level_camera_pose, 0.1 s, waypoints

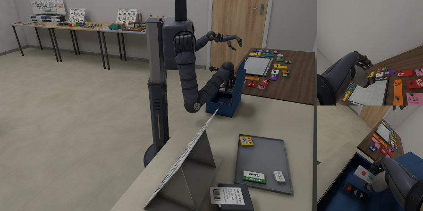R 413 707 1457, 0 100 1, 48 -1 88, 33, tips 15 21 124, 21 69 126, 4 69 125, -12 68 121, -27 65 110. L 572 535 1838, 61 79 -6, -78 62 7, 30, tips 15 -24 124, 21 -69 125, 4 -69 125, -12 -70 122, -27 -72 109. Base. Camera 1543, -3 48 88, 100 6 0
R603677614500600501548499588033t500500500i500500500m500500500r500500500l500500500 L643634710561579494422562507030t500500500i500500500m500500500r500500500l500500500 B500500500

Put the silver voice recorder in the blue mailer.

R605683615502600504548495587018t501522495i500486496m500494498r499497499 L643634709561579493422562508031
